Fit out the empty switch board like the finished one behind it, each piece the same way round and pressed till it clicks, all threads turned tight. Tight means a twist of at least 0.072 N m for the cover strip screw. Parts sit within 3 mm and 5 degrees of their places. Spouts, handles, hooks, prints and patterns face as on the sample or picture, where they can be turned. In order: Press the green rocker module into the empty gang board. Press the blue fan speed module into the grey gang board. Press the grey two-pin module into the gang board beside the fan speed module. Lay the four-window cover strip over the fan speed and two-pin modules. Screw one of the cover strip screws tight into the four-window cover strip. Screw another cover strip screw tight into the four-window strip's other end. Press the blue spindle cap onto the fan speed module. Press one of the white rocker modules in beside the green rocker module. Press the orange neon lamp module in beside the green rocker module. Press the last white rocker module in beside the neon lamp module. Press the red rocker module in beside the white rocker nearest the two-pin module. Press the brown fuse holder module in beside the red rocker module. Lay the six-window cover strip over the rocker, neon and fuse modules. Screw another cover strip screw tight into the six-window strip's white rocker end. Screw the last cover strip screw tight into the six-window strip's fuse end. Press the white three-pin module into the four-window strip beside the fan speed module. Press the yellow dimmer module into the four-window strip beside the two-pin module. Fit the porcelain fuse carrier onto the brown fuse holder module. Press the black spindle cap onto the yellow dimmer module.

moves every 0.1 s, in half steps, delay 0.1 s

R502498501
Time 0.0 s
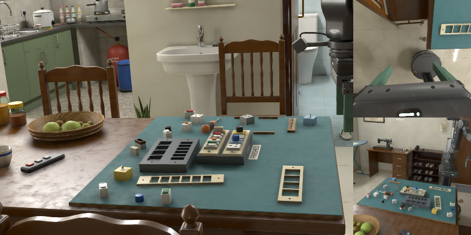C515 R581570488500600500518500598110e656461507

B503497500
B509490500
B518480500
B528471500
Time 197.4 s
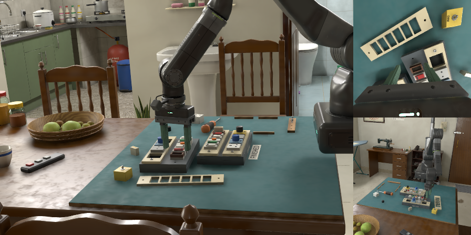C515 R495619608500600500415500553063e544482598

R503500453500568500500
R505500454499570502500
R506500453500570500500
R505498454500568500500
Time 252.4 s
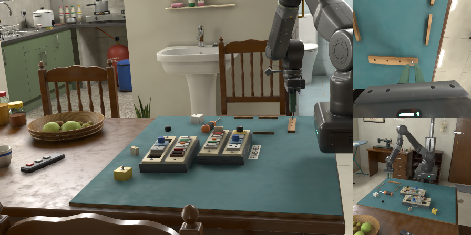C515 R605625717500600500510500599012e599481682

R500518497
R500522497500500500500
R501520498
R500514500
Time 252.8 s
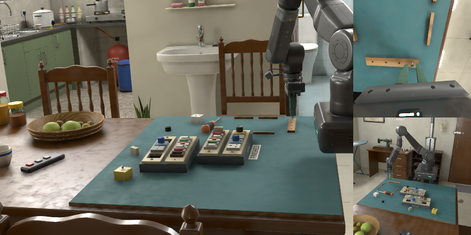C515 R604629717500600500510500599020e599483684

R500506500
R500502497
hold
hold
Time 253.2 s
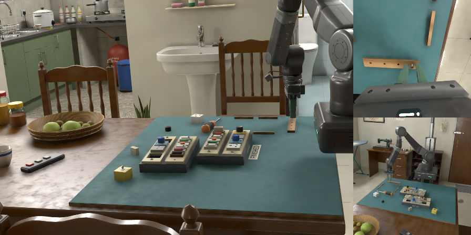C515 R604631717500600500510500599020e598485685

hold
R501498498500500500480
hold
hold
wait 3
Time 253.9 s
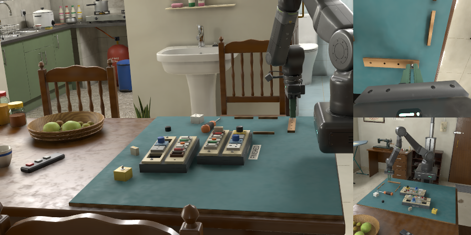C515 R605631717500600500510500599007e598485685

R498496499
R500490497
R500480497
R501472498
R497472497500498500500
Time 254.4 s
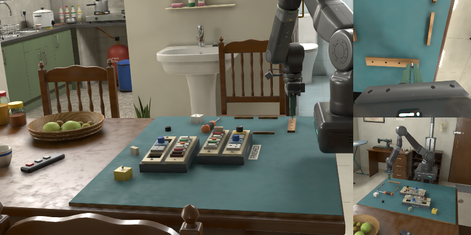C515 R604628717500600500510500599007e599484684

R492480491500492500500
R477472475500480500500
R454454453500464500500
R432444432500448500500
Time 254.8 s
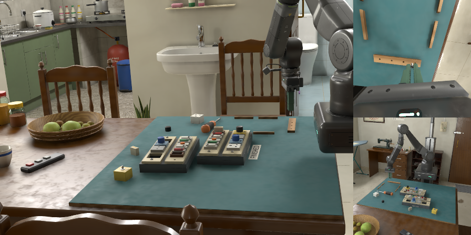C515 R601622713500600500499500600007e598479679

R418446417500434500500
R410458411499428502500
R407478408499426502500
R406492410499426502500
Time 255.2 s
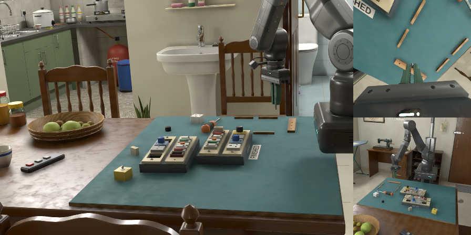C515 R583612695500600500452500588007e589468662

R406498410499426502500
R407500408499426502500
R407500408500426500500
R407500408500426500500
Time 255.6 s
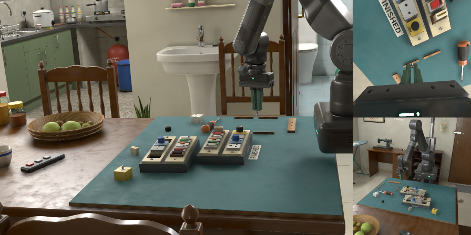C515 R563611676501600500413500549007e576466648

R407500408499426502500
R407500408499426502500
R407500408499426502500
R406500410499426502500
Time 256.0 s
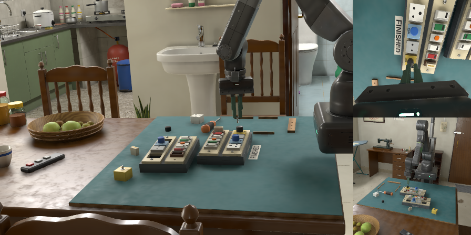C515 R544611656501600501400501496007e566466632

R406500410499426502500
R406500410499426502500
R406500410499426502500
R406500410497426500500
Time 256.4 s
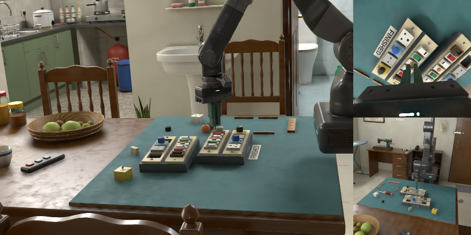C515 R524611636500600501417501444007e558469617

R406500410497426500500
R412500412499428502500
R417500419499432502500
R429512432499444502500
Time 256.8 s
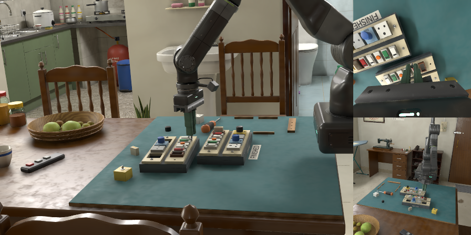C515 R504612617500600500458500409007e552474604

R449530449500458500500
R468534467500472500500
R485526484499486502500
R495514496
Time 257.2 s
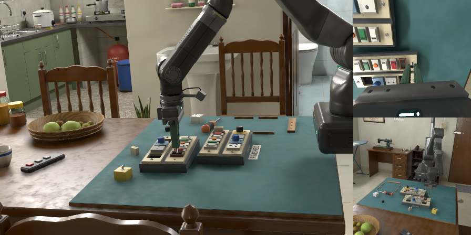C515 R494617607501600500486501401007e545481596

hold
R502500501
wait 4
R503500503
hold
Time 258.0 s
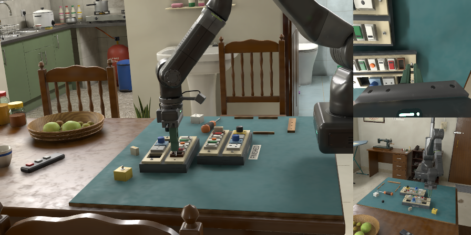C515 R494619607500600500486500401007e544483596

R503498503
hold
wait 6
R500500500
R497500500
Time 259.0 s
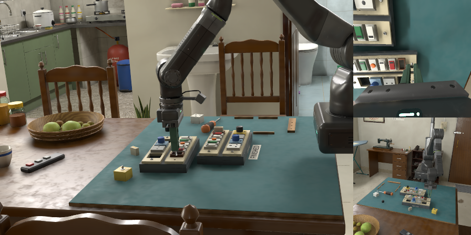C515 R494619607500600500486500401007e544483596

R496508502
R496516502
R499518502
R500514500
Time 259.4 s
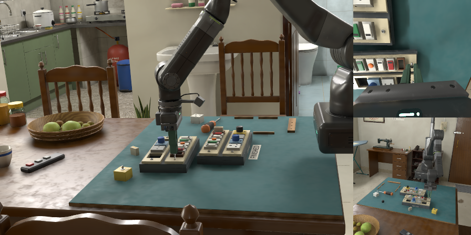C515 R493621607500600500486500401007e542485596

R503514500
R503514500
R502508501
hold
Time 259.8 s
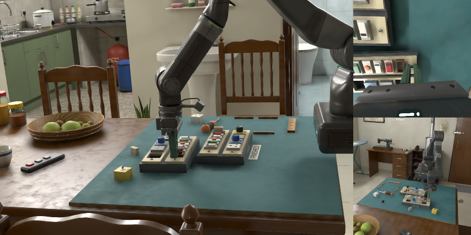C515 R493625607500600500486500401007e540487596

hold
hold
R503504500
R503508500500506500500
R503506500500544500500
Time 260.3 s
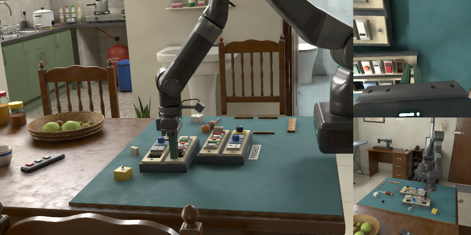C515 R493625607500600500486500401007e540487596

R503502500500588500500
R503502500500608500500
R503502500500612500500
R503502500500612500500
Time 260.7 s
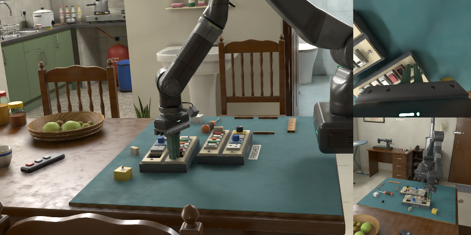C515 R493625607500600500430500428007e540488596

R503502500500612500500
R501502498500612500500
R501502498500614500500
R501502498500614500500
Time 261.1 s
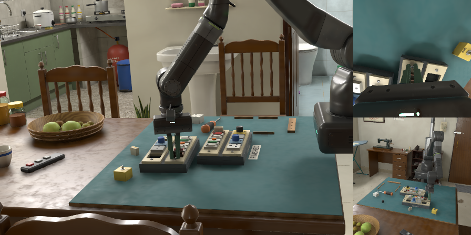C515 R493626607500600500400500503007e540488596

R500502500500612500500
R500502500500612500500
R498502499500612500500
R498502499500612500500
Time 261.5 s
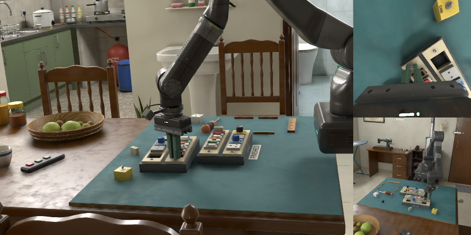C515 R493626607500600500435500576007e540488596

R498502499499612502500
R497502500500612503500
R497502500502614501500
R499502502502614501500
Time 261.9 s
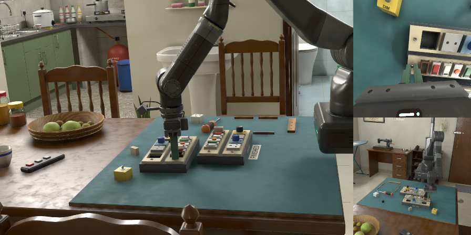C515 R493626607501600500511500599007e540488596

R499502502500612503500
R499502502500612503500
R499502502500612500500
R499502502500612500500
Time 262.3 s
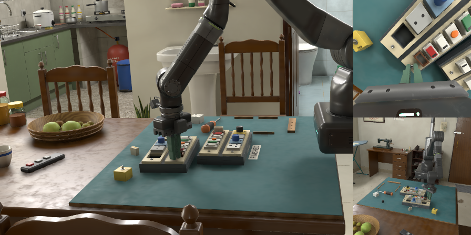C515 R493626607500600500581500559007e540488596

R500502503502612501500
R500502503502612501500
R500502503500614500500
R500502503500614500500
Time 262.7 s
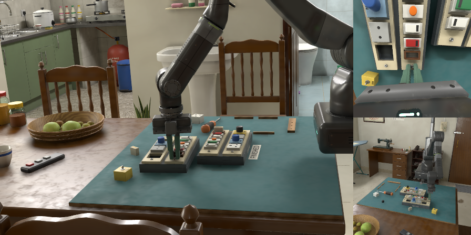C515 R493626607500600500598500480007e540488596

R502502504502612501500
R502502504502612501500
R502502504500606500500
R503502503500566500500
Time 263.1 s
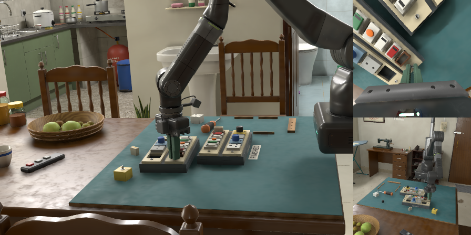C515 R493626607500600500552500415007e540488596

R503502503501524498500
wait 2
R503502503500500500510
R503502503500500500505
hold
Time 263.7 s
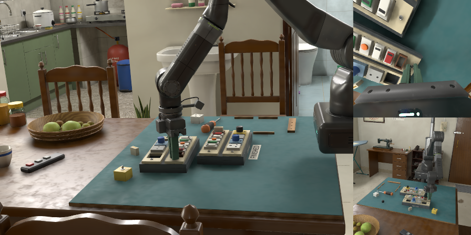C515 R493626607500600500534500406007e540488596

hold
R502500501500492500500
R503498500500454500500
R503498500500414500500
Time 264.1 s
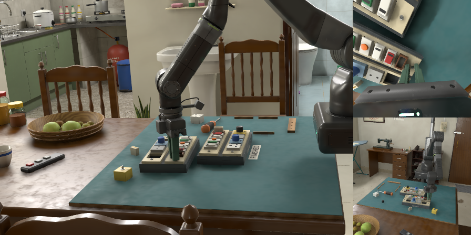C515 R493626607500600500536500407012e539488596

R502498501500394500500
R502498501499390502500
R502498501499388502500
R503500500500388500500
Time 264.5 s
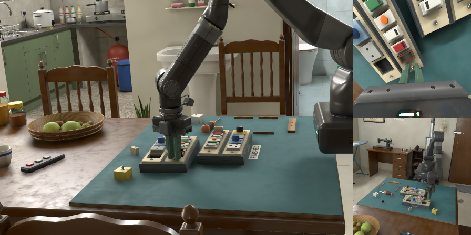C515 R493626607500600500589500453012e539488596

R503500500500388500500
R502498501500388500500
R502498501500390500500
R502498501500390500500
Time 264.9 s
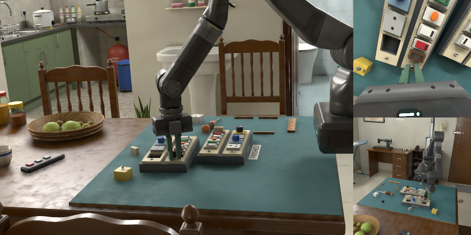C515 R493626607500600500594500534012e539488596

R501498498500388500500
R503498500500388500500
R502500501500388500500
R502500501500390500500
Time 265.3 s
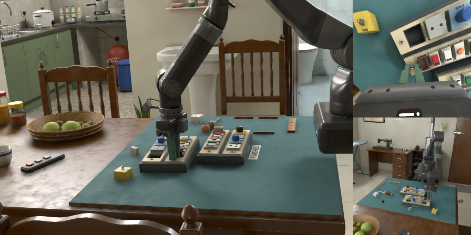C515 R493626607500600500538500592012e540488596

R502498501500390500500
R503498500500388500500
R503498500500388500500
R503500500500388500500
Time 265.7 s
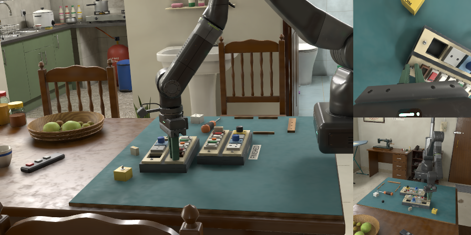C515 R493626607500600500458500591012e539488596

R502498501500390500500
R502498501500390500500
R500498500500388500500
R500500500500388500500
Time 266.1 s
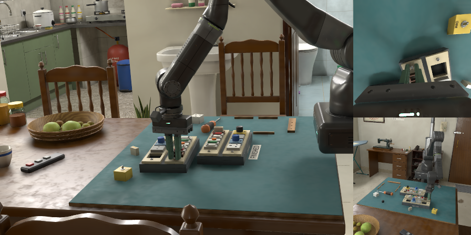C515 R493626607500600500405500531012e539488596

R502500501500388500500
R503498500499390502500
R503498500499390502500
R502498501500388500500
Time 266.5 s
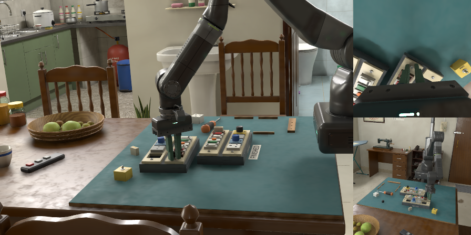C515 R493626607500600500413500450012e539488596

R502498501500388500500
R502498501500396500500
R502498501500436500500
R503500500500476500500
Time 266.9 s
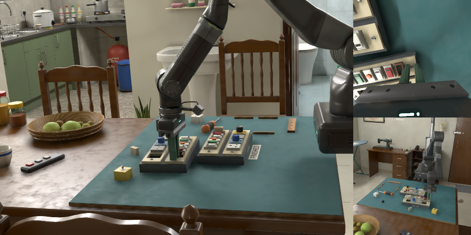C515 R493626607500600500476500403012e539488596

hold
hold
R502498501500502500488
hold
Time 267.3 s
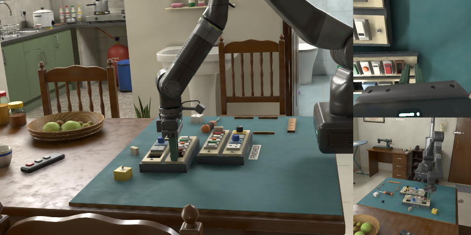C515 R493626607500600500487500401012e539488596

R502496501
hold
R503498500
hold
